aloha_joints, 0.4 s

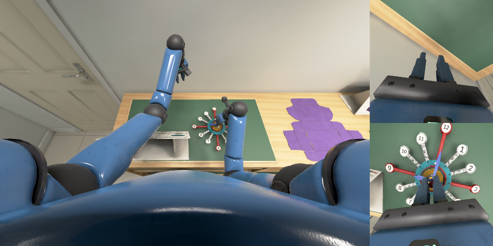R joints 4 1 123 8 -109 157, 469 -211 122, 28 11 -95, 39 -92 0, 14. L joints -17 51 71 0 -113 42, 681 30 258, 15 -5 -99, -41 91 -10, 28. Torso joints 702. Base. Head 0 62. Camera 95 0 789, 47 0 -88, 0 -100 0
[-0.300, 0.885, 1.234, 0.001, -1.964, 0.732, 0.29, 0.064, 0.026, 2.153, 0.139, -1.902, 2.742, 0.15, 0.702, 0.000, 0.000, 0.000, 0.000, 1.079]

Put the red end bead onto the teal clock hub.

[-0.300, 0.884, 1.235, 0.001, -1.964, 0.732, 0.29, 0.067, 0.024, 2.138, 0.139, -1.886, 2.737, 0.00, 0.702, 0.000, 0.000, 0.000, 0.000, 1.078]
